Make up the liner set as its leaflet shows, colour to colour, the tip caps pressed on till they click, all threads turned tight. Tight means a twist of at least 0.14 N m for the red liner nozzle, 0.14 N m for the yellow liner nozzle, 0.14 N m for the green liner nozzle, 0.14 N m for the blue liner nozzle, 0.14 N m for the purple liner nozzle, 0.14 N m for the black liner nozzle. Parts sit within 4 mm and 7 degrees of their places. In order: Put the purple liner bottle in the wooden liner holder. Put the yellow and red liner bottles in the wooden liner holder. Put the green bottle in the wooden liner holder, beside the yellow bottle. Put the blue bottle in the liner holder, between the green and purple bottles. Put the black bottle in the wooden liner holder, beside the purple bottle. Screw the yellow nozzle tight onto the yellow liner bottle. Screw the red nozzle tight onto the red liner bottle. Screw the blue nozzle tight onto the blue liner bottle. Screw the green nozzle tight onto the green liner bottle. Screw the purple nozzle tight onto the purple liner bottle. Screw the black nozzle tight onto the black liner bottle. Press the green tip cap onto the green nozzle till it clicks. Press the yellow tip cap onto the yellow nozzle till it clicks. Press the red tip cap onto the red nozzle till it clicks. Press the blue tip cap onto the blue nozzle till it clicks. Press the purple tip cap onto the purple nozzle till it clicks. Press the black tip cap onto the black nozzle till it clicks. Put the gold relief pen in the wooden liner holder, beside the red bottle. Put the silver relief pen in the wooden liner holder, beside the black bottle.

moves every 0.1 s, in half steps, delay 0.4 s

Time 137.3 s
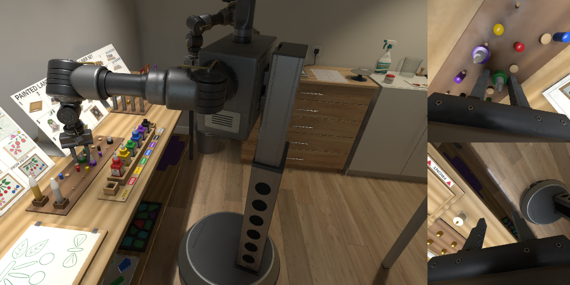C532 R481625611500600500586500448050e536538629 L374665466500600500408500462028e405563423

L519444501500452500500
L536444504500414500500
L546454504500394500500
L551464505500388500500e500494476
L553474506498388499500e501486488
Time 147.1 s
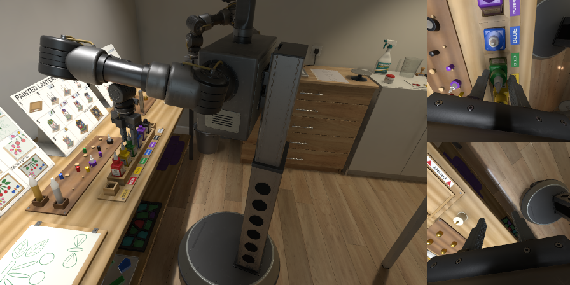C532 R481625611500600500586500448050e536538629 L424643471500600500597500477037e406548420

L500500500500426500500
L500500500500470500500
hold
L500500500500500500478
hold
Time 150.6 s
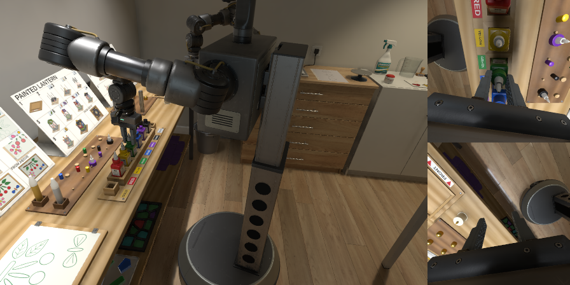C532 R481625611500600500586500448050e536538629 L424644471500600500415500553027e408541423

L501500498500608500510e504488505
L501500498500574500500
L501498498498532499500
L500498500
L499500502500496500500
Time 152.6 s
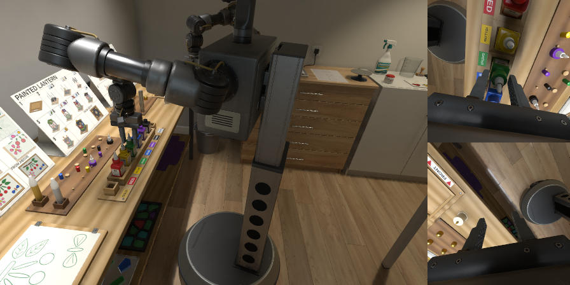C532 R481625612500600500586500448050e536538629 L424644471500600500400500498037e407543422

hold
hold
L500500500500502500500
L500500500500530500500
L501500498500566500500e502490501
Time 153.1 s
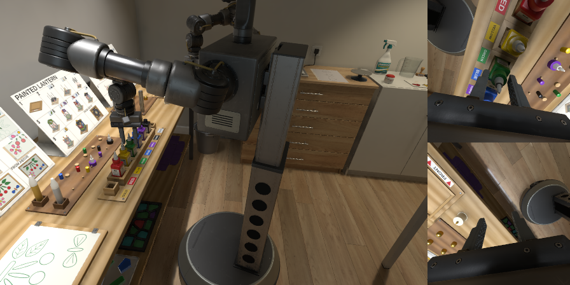C532 R481625611500600500586500448050e536538629 L424644471500600500400500492031e407543422

L501500498500588500500
L500500500500594500500
L500500500500592500500
L500500500500588500500e502492504
L500500500500562500500
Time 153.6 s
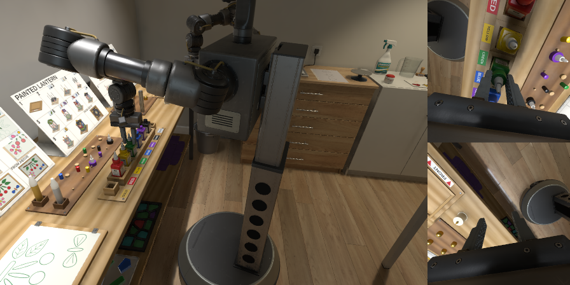C532 R481625611500600500586500448050e536538629 L424644471500600500403500524027e407542423

L500500500500526500500
hold
hold
L501500498500532500500
L501500498500560500500
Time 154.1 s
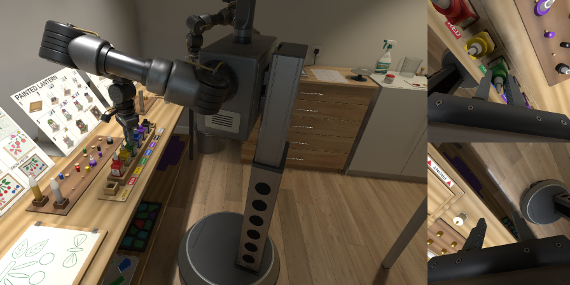C532 R481625611500600500586500448050e536538629 L424644471500600500440500580027e408540424

L503500500500562500500e502492504
L503500500500548500500
L503500500501530498500
hold
L501500498498504499500
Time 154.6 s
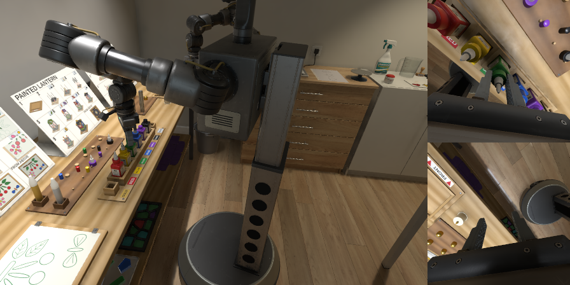C532 R481625612500600500586500448050e536538629 L424644471500600500464500593027e408540424

hold
hold
L501500498500500500511
hold
hold
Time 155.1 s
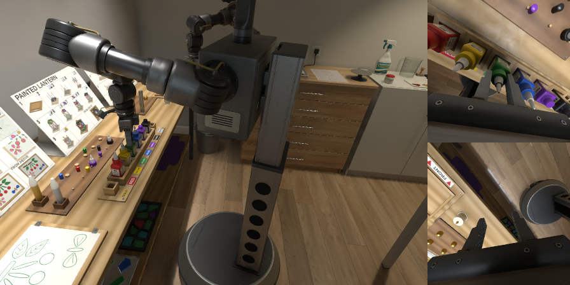C532 R481625611500600500586500448050e536538629 L424644471500600500481500598027e408539424

hold
L499496502500498500500
L499478502500476500500
L498458499500450500500
L497440498500424500500
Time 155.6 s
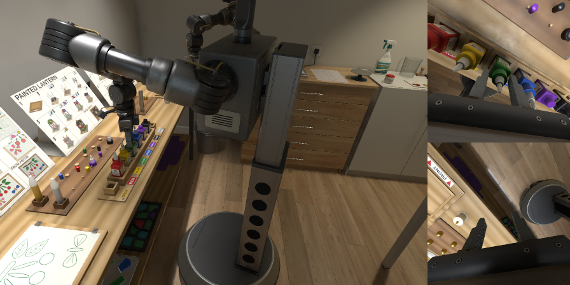C532 R481625611500600500586500448050e536538629 L424644471500600500481500598038e408539424

L488434496500406500503e515452476
L458458487500398500500e509472467
L428494480500398500500e498506462
L410530475500396500500e487536466
L404554473500398500500e483554476
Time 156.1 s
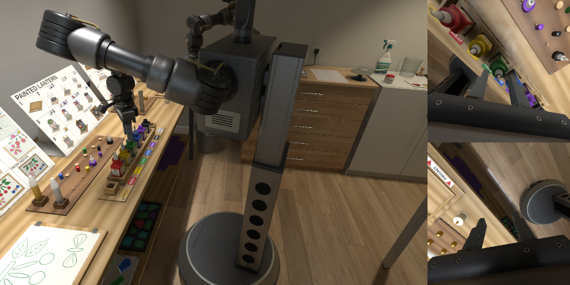C532 R481625611500600500586500448050e536538629 L423633471500600500435500576038e410531420

L402566472500398500500e482562480
L408566473499402502500
L423556477500416503500
L441544482500436503500
L467524491500464503500
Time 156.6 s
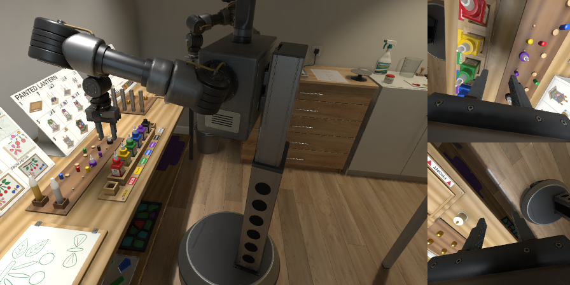C532 R481625611500600500586500448050e536538629 L400640465501600500400501490041e408541412

L488508496499486502500
hold
L502500501
hold
hold
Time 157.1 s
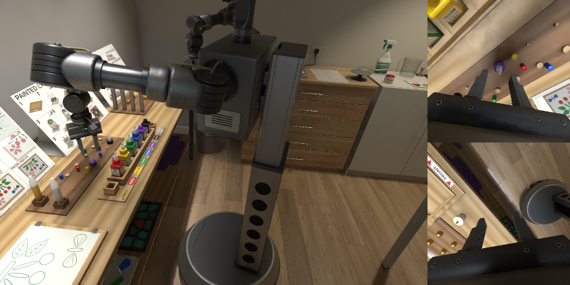C532 R481625611500600500586500448050e536538629 L387650461500600500417500444041e406550411

L500516500
L500532500
L500548500
L497556500
L500552500
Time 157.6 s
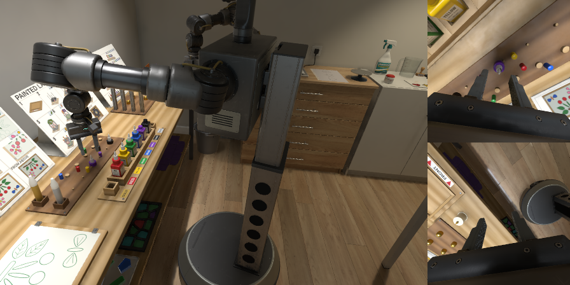C532 R481625611500600500586500448050e536538629 L387651461500600500417500444041e406551411

L500540500502500501474
L500520500
L501506498
hold
L500496500
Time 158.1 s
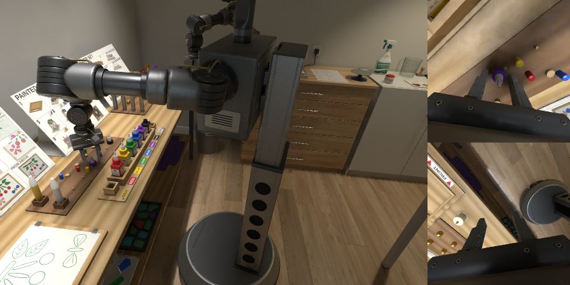C532 R481625611500600500586500448050e536538629 L387664461500600500417500444039e405560414

L500478500
L505456504500490500500
L519448518500456500500e502470504
L536450536500420500500e501480516
L543458546501402498500e501490523
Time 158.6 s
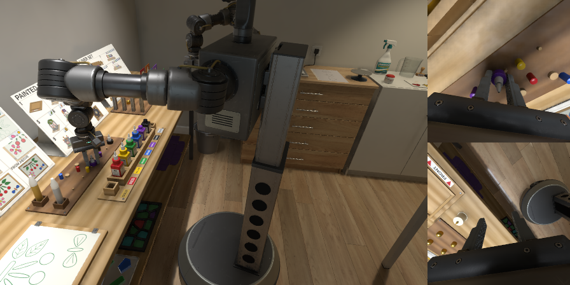C532 R481625611500600500586500448050e536538629 L387664461500600500417500444027e405560413

L545466547501396498500
L545468547500394497500
L543468546498396499500e502484538
L546468545500394500500e504476542
L545466547500394500500e507466545
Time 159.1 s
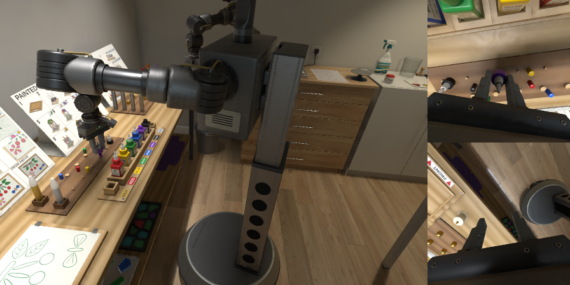C532 R481625612500600500586500448050e536538629 L396651470499600500472500404027e405555416

L545468547501394498500e508470543
L546468545501392498500e512466548
L545468544500394500500e512470545
L545466547500394500500e515466550
L547472548501392498500e515476548
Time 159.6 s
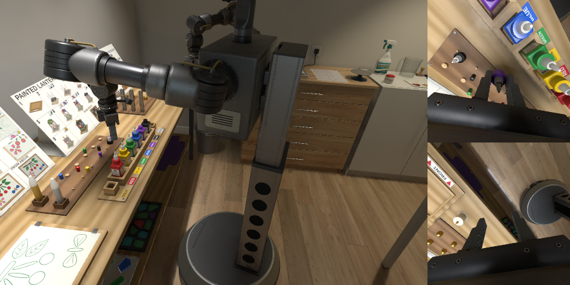C532 R481625611500600500586500448050e536538629 L408642483500600500564500423027e406549427

L547482548501394498500e515488550
L551496549501392498500e518492557
L547508548500400500500e515506555
L534522535500426500500e508524543
L520530520501454498500e503530527
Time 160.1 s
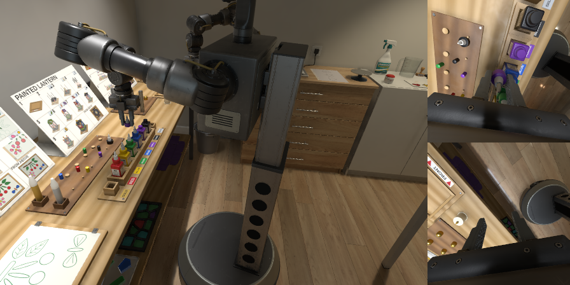C532 R481625611500600500586500448050e536538629 L420635495500600500599500511027e410542440

L507522507501480498500
hold
hold
hold
L500502500
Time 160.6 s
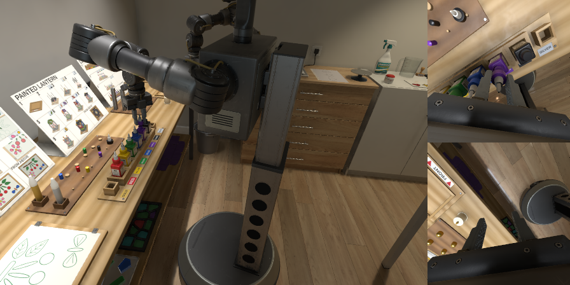C532 R481625612500600500586500448050e536538629 L428639503500600500577500564027e412546449

L500508500
L498512499
L500514497
L501510498
L501506498500506500500
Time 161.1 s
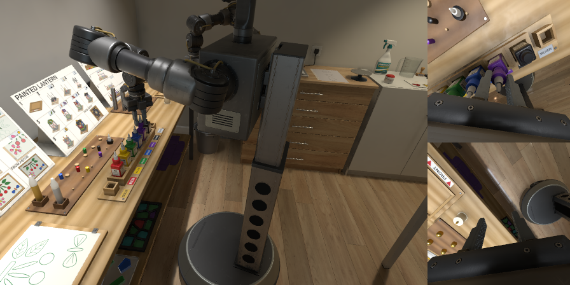C532 R481625612500600500586500448050e536538629 L428640503500600500577500564027e412546450

L500504500500544500500
L500502500500586500500
L500502500500606500500e507482507
L500502500500610500500
L500502500500610500500e509478509
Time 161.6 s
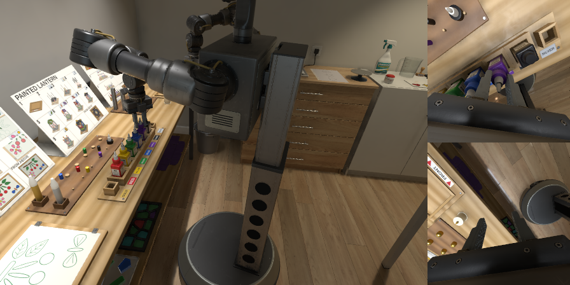C532 R481625611500600500586500448050e536538629 L427642503500600500584500554027e412548450

L500502500500610500500
L501502498500610500500
L501502498500608500500e510478510
L501502498500610500500
L503502500500610500500
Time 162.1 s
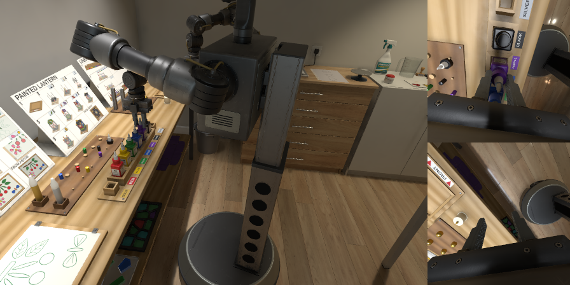C532 R481625611500600500586500448050e536538629 L427643503500600500591500458027e414542452

L503502500500610500500e512480511
L500504500500610500500
L501502498500608500500
L501502498500608500500e513478512
L500502500500608500500
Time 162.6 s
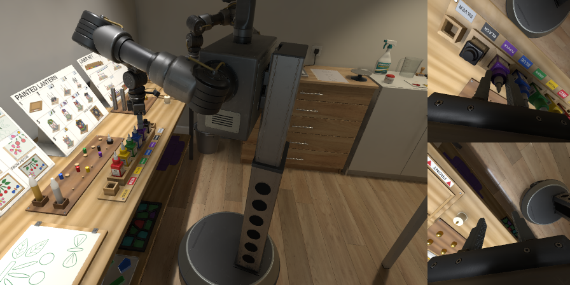C532 R481625611500600500586500448050e536538629 L427643503500600500512500401027e417537454

L500502500500610500500e502498504
L501502498500610500500
L500502500500610500500e495508496
L500502500498610499500
L500502500498610499500e497506498
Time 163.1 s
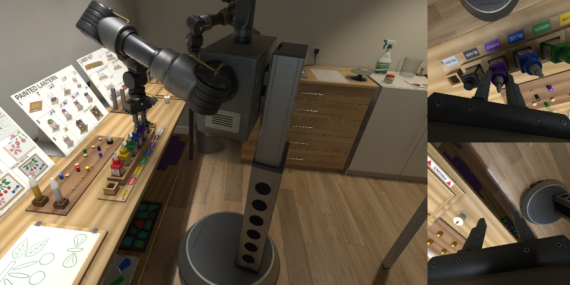C532 R481625612500600500586500448050e536538629 L427643503499600500422499437027e419532457

L501502498500610500500
L501502498500608500500
L501502498500610500500e498504499
L500502500500610500500
L500502500498610499500e495506496
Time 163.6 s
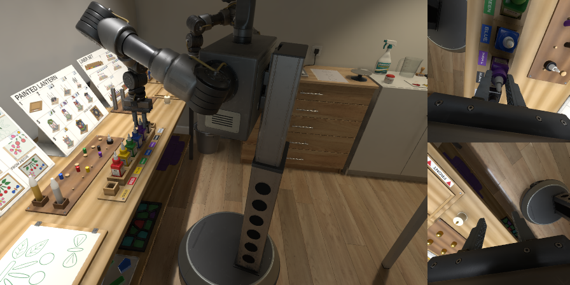C532 R481625612500600500586500448050e536538629 L427643503500600500405500532027e419533456

L500502500498608499500
L500502500500608500500
L501502498500602500500
L500502500500564500500
hold
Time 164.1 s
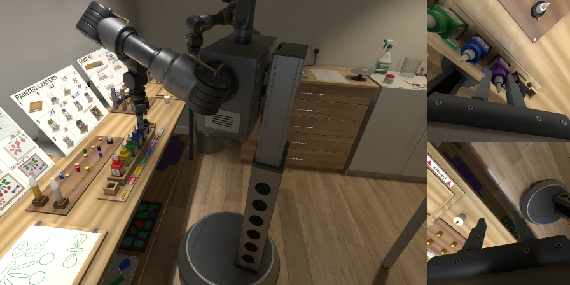C532 R481625611500600500586500448050e536538629 L427643503500600500478500598027e420532457

hold
L501502498500500500500
L501502498500500500510
hold
L500500500500492500500
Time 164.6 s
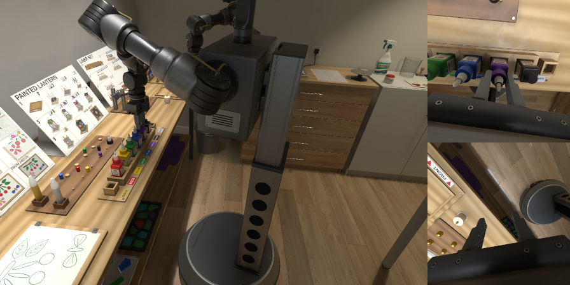C532 R481625611500600500586500448050e536538629 L427643503500600500527500596027e421530458

L500500500500454500500
L500498500500412500500
L500500500500392500500
L498500499500390500500
L500500500500390500500
L500498500500390500500
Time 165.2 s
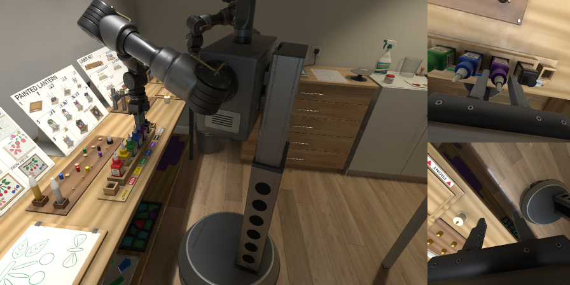C532 R481625611500600500586500448050e536538629 L428643503500600500495500600037e420532457

L500500500500392500500
L500500500502392501500e491516491
L500500500502390501500
L500500500500392500500
L500500500500390500500
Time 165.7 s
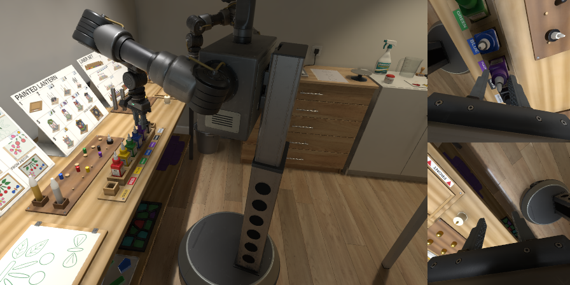C532 R481625611500600500586500448050e536538629 L427643503500600500412500548037e416538453

L500500500500392500500
L500500500500390500500
L501500498500390500500e495516496
L501500498500390500500
L500500500500392500500
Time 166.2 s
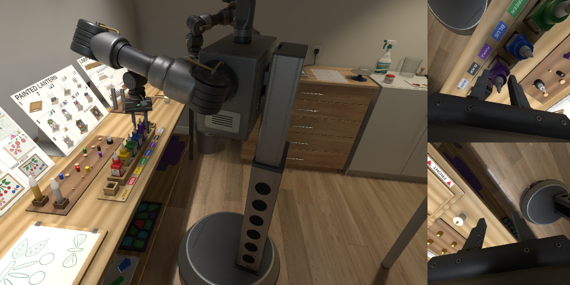C532 R481625611500600500586500448050e536538629 L427643503500600500408500460037e414543452

L500500500500390500500
L500500500500390500500e500502500
L500500500500392500500e502492501
L502500501500390500500
L501500498500390500500e500502500
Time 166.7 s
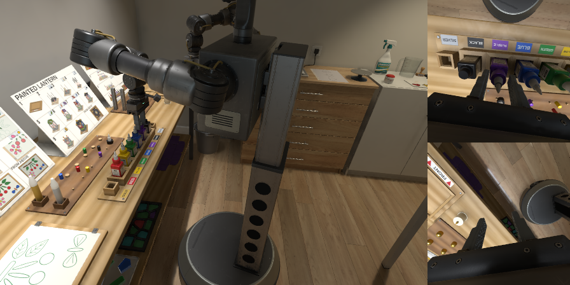C532 R481625611500600500586500448050e536538629 L427643503500600500496500400037e412550450

L498500499500392500500e502492501
L500500500500390500500
L501500498500390500500e502494501
L501500498500392500500
L500498500500390500500e498506499
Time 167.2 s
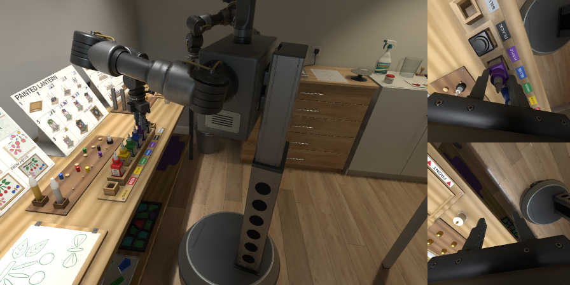C532 R481625611500600500586500448050e536538629 L427643503500600500582500443037e412549450

L500500500500390500500
L500500500500398500500e500496500
L500502500500436500500
L500500500500476500500
hold
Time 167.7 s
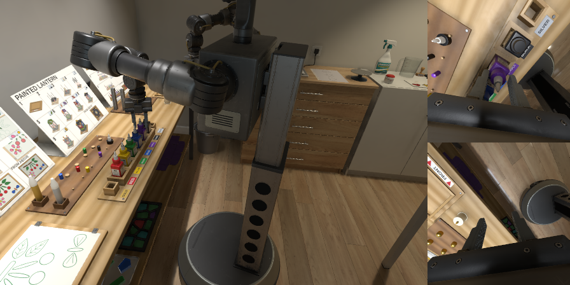C532 R481625611500600500586500448050e536538629 L427643503500600500592500540037e412550450

L501498498500500500478
Le502494501
L500500500
hold
hold
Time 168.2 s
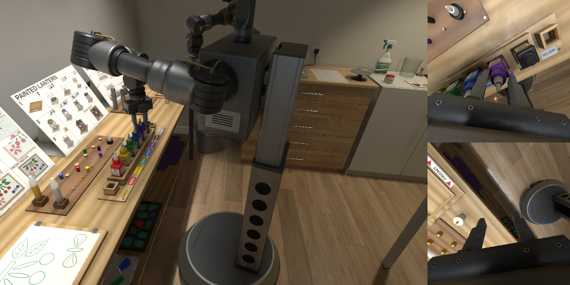C532 R481625611500600500586500448050e536538629 L428643503500600500576500564037e412550450

hold
L500500500500508500500
L500500500500546500500
L500500500500586500500e505482504
L500500500500608500500
L500500500500612500500
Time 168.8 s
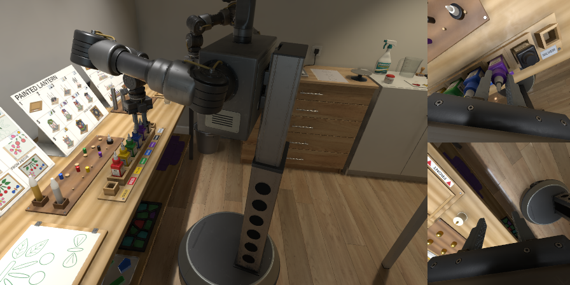C532 R481625611500600500586500448050e536538629 L428643503500600500577500564027e412549450

L500500500500612500500e506476505
L500500500500612500500
L502500501500610500500
L503500500500612500500e510478510
L503500500500612500500
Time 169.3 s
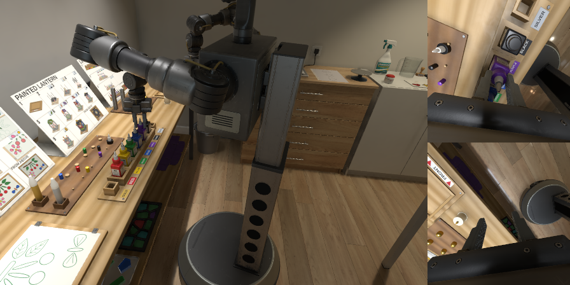C532 R481625611500600500586500448050e536538629 L427643503500600500599500485027e414544451

L503500500498612499500
L503500500498610499500e512478511
L501502498500610497500
L501500498501610498500
L501500498500614500500e515478513
